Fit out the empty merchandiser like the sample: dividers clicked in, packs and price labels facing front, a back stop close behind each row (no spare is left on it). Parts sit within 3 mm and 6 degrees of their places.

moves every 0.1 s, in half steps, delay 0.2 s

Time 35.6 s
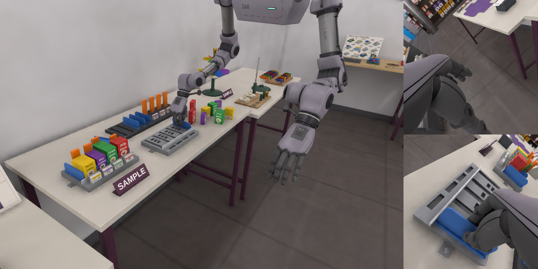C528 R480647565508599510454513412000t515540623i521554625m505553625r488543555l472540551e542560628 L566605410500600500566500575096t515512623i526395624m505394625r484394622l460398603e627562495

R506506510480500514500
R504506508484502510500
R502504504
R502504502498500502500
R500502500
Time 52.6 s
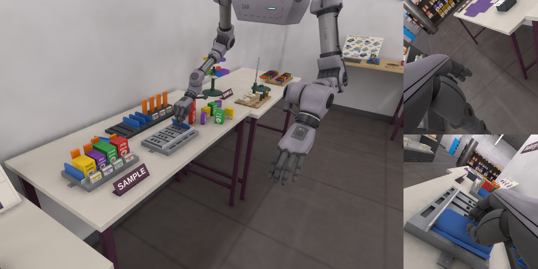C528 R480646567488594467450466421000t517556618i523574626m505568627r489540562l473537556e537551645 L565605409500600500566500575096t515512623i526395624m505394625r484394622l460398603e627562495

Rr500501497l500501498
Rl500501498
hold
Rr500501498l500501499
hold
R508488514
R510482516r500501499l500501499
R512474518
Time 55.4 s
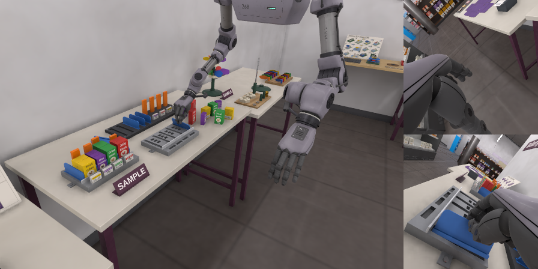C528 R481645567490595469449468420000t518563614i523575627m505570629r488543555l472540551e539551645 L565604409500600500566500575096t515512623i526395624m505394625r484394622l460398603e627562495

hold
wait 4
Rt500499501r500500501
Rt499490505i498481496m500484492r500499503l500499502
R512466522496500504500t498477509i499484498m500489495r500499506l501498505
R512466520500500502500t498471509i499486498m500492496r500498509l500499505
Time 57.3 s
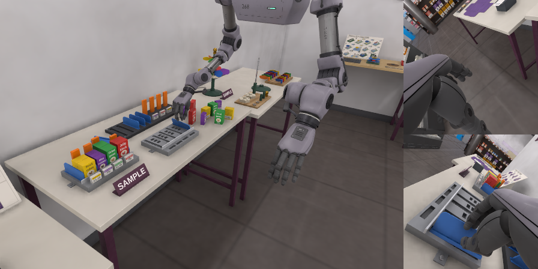C528 R481641567493598482449481416019t515531624i522559625m505571628r489540566l473537559e546552641 L565605410500600500566500575096t515512623i526395624m505394625r484394622l460398603e627562495

R494508490568500473500m500474487
R496512494562502475500i501506501
R500510504540502483500i501510502m500478489
Ri501514504m500480490
Ri501516505m500481491
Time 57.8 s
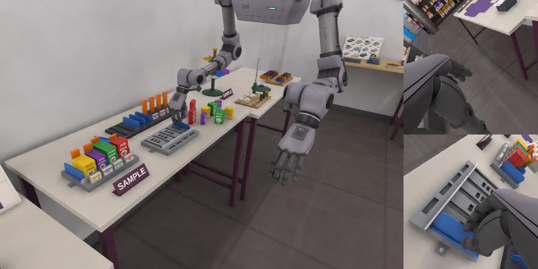C528 R478640564511596525449527418011t515531624i521553622m505562623r489540566l473537559e544562621 L565605409500600500566500575096t515512623i526395624m505394625r484394622l460398603e627562495

Ri502518505m500481491
Rt500502500i501515505m500489496
Rt500505500i500506504m500499500
R506510516t500506500i500504503m500502501
Rt500506500i500502502m500502501
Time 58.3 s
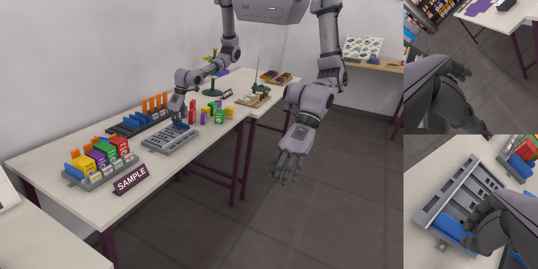C528 R478640563514594531450534420011t515532624i521554623m505562624r489540566l473537559e542563617 L565605409500600500566500575096t515512623i526395624m505394625r484394622l460398603e627562495

Rt500505500i500500502
Rt500505500m500502502
R506510512504500498500t500505500i500499502
Rt501504498i500501500m500500501r500500499
Rt502513494i500496497m500496499r500500497l500500498
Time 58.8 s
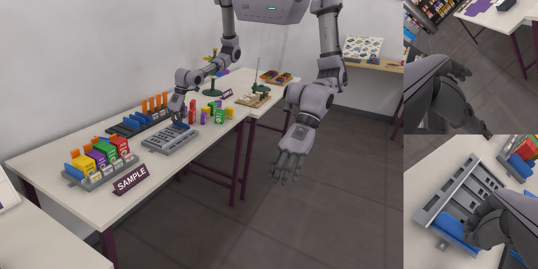C528 R478640564514594531450534420003t515540625i521552625m505564624r489540566l473537559e543563618 L566605410500600500566500575096t515512623i526395624m505394625r484394622l460398603e627562495

R504512512t501509496i500498498m500497500
Rt501501499i500501500m500500501r500500497l500500497
Rt501500500r500500497
Ri500502501r500500497l500500498
Ri500502500r500501498l500501498
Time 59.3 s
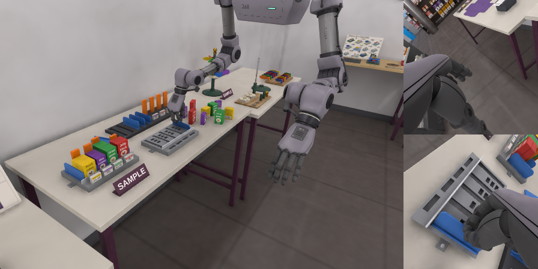C528 R478640564514594532450534420001t514542623i521551624m505563623r489540563l473537557e543563617 L566605410500600500566500575096t515512623i526395624m505394625r484394622l460398603e627562495

Ri500501500l500501499
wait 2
R504504510
R502496508
R500488504m500500501
R498484500t501508497i500497499m500496499
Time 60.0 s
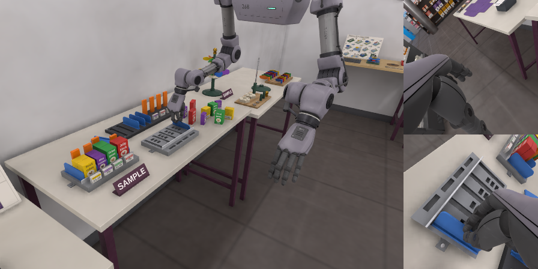C528 R479640564514594532450534420002t515541624i521552624m505564623r488541560l473538555e543563617 L566605410500600500566500575096t515512623i526395624m505394625r484394622l460398603e627562495

R498486498t503518493i499491497m500489496
Rt503520491i499490496m500490496r500501498l500501498
Rt502509496i499494497m500497499r500501497
Rt501494503i500498500m500504503r500499506l500499505
Rt501495502m500501503
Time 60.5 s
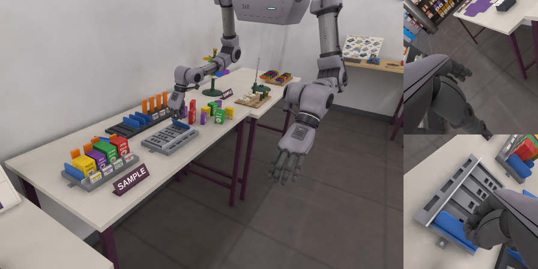C528 R479637564515593533450536421000t514547622i521554625m505558622r488541560l473539554e543563617 L566605410500600500566500575096t515512623i526395624m505394625r484394622l460398603e627562495

Rt501497502
Ri500498500m500497501
Ri500497500m500496501
Rt501501500m500495500
Rm500494500
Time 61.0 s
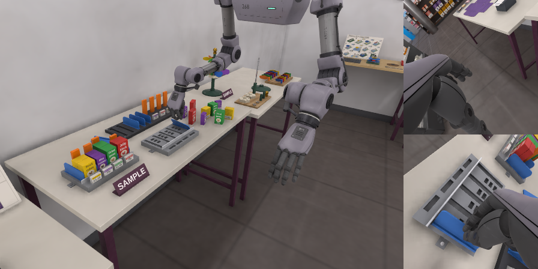C528 R479637564515593533450536421000t514542624i521553626m505558625r489540566l473538559e543563617 L566605410500600500566500575096t515512623i526395624m505394625r484394622l460398603e627562495

R498500498502500500500i500498499m500495500
R494502490510502496500t501499500i500501500m500499500
R488506480518504490500t501494500i501507500m500506500
R486508472524504488500t501490500i501511500m500511500
R486512474526504488500t500490500i501510500m500510500
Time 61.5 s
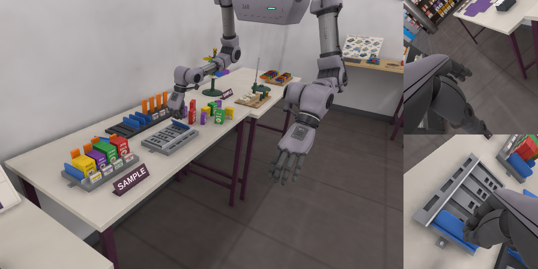C528 R478637564516592535450538422000t514541625i521552626m505552626r489540566l473538559e542564615 L566605410500600500566500575096t515512623i526395624m505394625r484394622l460398603e627562495

R494518484522504490500i501506500
R498522498514502492500
R506524510
R506522514
R508522514
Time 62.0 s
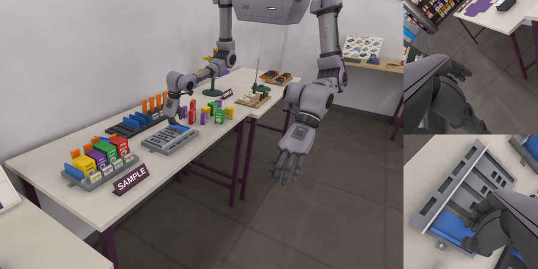C528 R476641559526582551452557433018t515530625i522563626m505563626r489540566l473538559e534568600 L566605410500600500566500575096t515512623i526395624m505394625r484394622l460398603e627562495

R506520512
R504512508
hold
R500500500
hold
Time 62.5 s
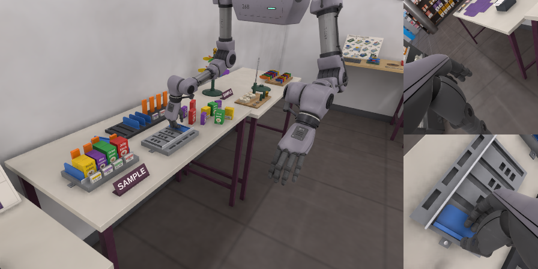C528 R478646563526581552453558433018t515530625i522563626m505563626r489540566l473538559e535568602 L566605410500600500566500575096t515512623i526395624m505394625r484394622l460398603e627562495

hold
R500494500492500506500t500497500i500504500m500504500
R500488500480500510500t500493500i501507500m500507500
R500484502468500515500t500490500i501510500m500510500
R496486502460498519500t500489500i501511500m500511500
R496494500454498521500
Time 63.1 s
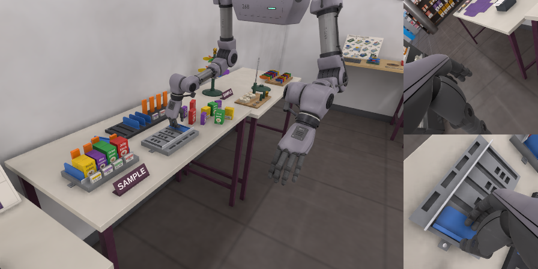C528 R477645562522587543450548428027t515526625i522568626m505568626r489540566l473538559e537567606 L566605410500600500566500575096t515512623i526395624m505394625r484394622l460398603e627562495

R496502500454498521500
R496506500460498519500
R496510498470500513500
R498508498484500508500
hold
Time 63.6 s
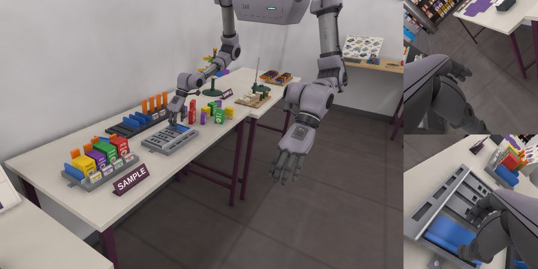C528 R476644561504600508446509416046t515517625i523578626m505578626r489540566l473538559e543562623 L566605410500600500566500575096t515512623i526395624m505394625r484394622l460398603e627562495

hold
hold
R500508502498500500500
R502516502
R502518502
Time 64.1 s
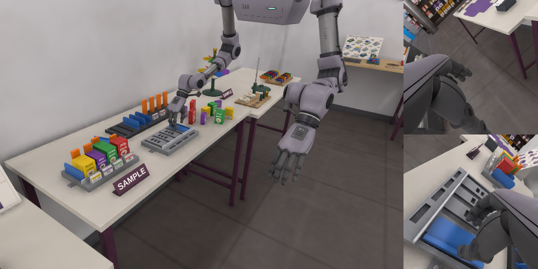C528 R476645560502600503446504416046t515517625i523578626m505578626r489540566l473538559e543561625 L566605410500600500566500575096t515512623i526395624m505394625r484394622l460398603e627562495

R502514500
R500510502
R502510502
R502508504
R504508504
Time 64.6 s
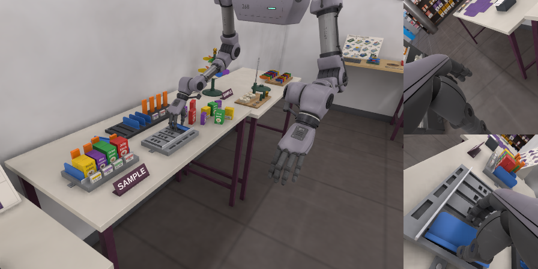C528 R476649561502600503446503416047t515515625i523578626m505578626r489540566l473538559e542561624 L566605410500600500566500575096t515512623i526395624m505394625r484394622l460398603e627562495

R504508506t500502500
R506508506
hold
hold
R502506502
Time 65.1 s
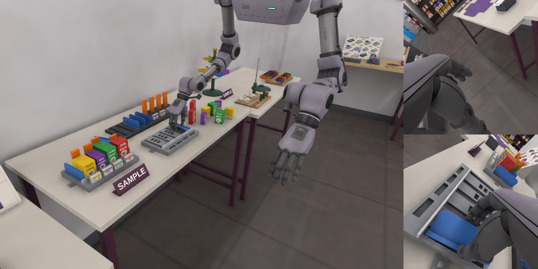C528 R476649562502600503446504416046t515517624i523578626m505578626r489540566l473538559e543561625 L566605410500600500566500575096t515512623i526395624m505394625r484394622l460398603e627562495

hold
Ri499494499m500492499
Ri499488500m500487501
Ri499488500m500487500
Ri499488500m500489500
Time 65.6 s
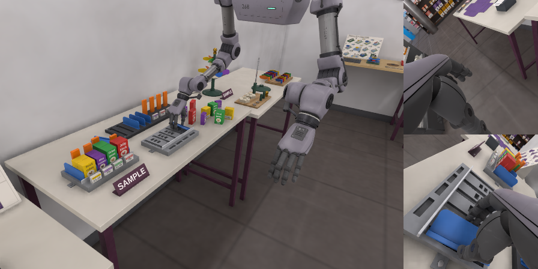C528 R476649562502600503446504416043t515516624i523574625m505573625r489540566l473538559e543561625 L566605410500600500566500575096t515512623i526395624m505394625r484394622l460398603e627562495

hold
hold
Ri500495499
Ri500498500
hold
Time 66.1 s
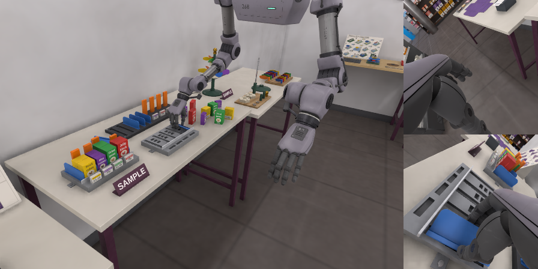C528 R476649562502600503446504416029t515516624i522561626m505560626r489540566l473538559e543561625 L566605410500600500566500575096t515512623i526395624m505394625r484394622l460398603e627562495

Ri500501500
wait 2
R500502500504500498500
R500500498510500494500
R500498498518500492500
R500496498522500490500
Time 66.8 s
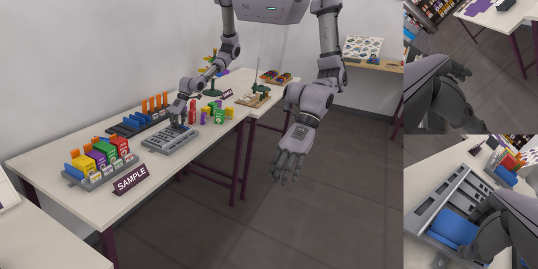C528 R476649562503600504446505416028t515517624i522560625m505560625r489540566l473538559e543561625 L566605410500600500566500575096t515512623i526395624m505394625r484394622l460398603e627562495

R500496498524500488500
R500496498524500486500
R500496498524500486500
R498496496524500488500
R500498496526500488500
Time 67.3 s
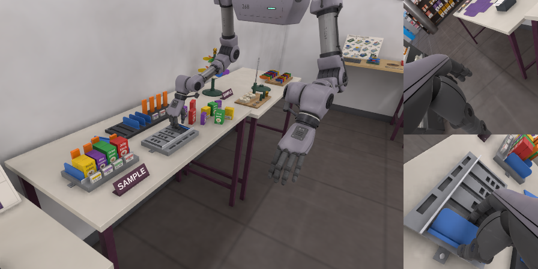C528 R477648562512596523448526419028t515517624i522560625m505560625r489540566l473538559e540564618 L566605410500600500566500575096t515512623i526395624m505394625r484394622l460398603e627562495

R500498496526500486500
R500500498526500486500
R498498498524500488500
R500500496524500488500
R498500496524500488500
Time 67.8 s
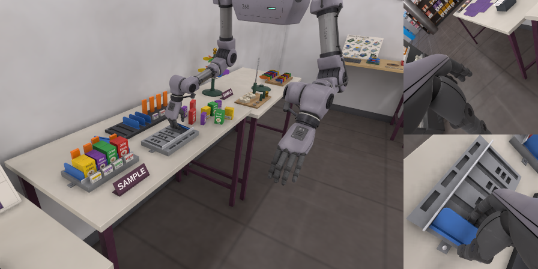C528 R477647563523586545452550428028t515517624i522560625m505560625r489540566l473538559e536567607 L566605410500600500566500575096t515512623i526395624m505394625r484394622l460398603e627562495

R498498496514500492500
hold
hold
hold
Rt500505500i500498500m500498500
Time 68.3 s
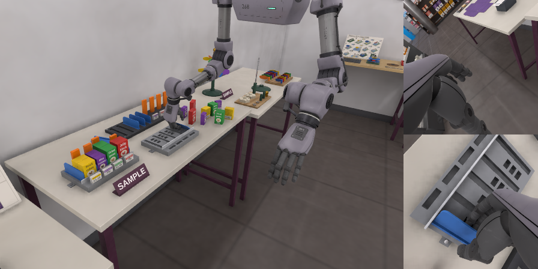C528 R477647562530577557456564437028t515517624i522560625m505560626r489540566l473538559e531568598 L566605410500600500566500575096t515512623i526395624m505394625r484394622l460398603e627562495

Rt500508500i500495500m500494500
Rt500508500
Rt500507500i500495500m500494500
Rt500506500i500495500m500495500
Rt500506500
